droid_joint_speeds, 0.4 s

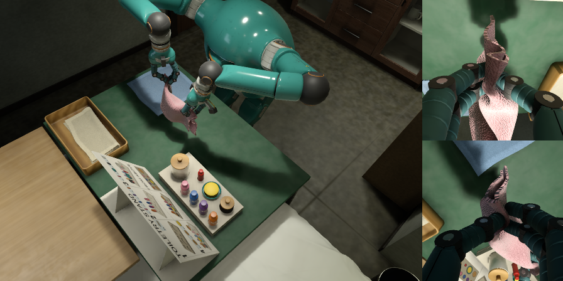R joints 140 47 -78 96 -64 95 112, 446 -2 227, 0 0 -100, -87 50 1, 0, tips 0 5 142, 12 21 146, -12 19 145. L joints 148 84 -103 121 -62 66 60, 449 148 178, 9 -29 -95, 99 -2 11, 0, tips 0 11 146, 12 -6 147, -12 -5 148. Torso joints 356. Base. Camera 942 719 1057, -43 -40 -81, -73 68 5

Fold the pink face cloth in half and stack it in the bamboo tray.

[-0.11, 0.06, 0.06, 0.06, -0.09, 0.02, -0.57, 1.00, 0.000, 0.000, 0.000, 0.000, 0.000, 0.000, 0.000, 0.000, 0.000, 0.18, -0.23, -0.09, -0.20, 0.09, 0.31, 0.04, 1.00, 0.000, 0.000, 0.000, 0.000, 0.000, 0.000, 0.000, 0.000, 0.000, -0.003, 0.000, 0.000, 0.000]
